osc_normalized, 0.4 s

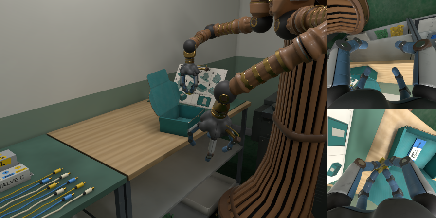R 505 -220 179, 0 0 -100, 79 61 0, 16, tips 0 -18 177, 27 -1 178, 0 18 177, -28 0 178. L 422 466 129, 13 -37 -92, 11 93 -36, 109, tips 0 64 179, 64 0 179, 0 -64 179, -65 0 179. Base. Camera 516 1480 642, 9 -94 -33, -100 -9 -1

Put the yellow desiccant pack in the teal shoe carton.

[0.114, 0.599, -0.066, -0.002, 0.000, 0.435, 0.99, 0.000, 0.000, 0.000, 0.000, 0.000, 0.000, 0.000, 0.000, 0.000, 0.000, 0.000, 0.000, 0.001, 0.002, -0.001, 0.000, 0.000, 0.000, -0.12, 0.000, 0.000, 0.000, 0.000, 0.000, 0.000, 0.000, 0.000, 0.000, 0.000, 0.000, 0.000, 0.000, 0.000, 0.000]
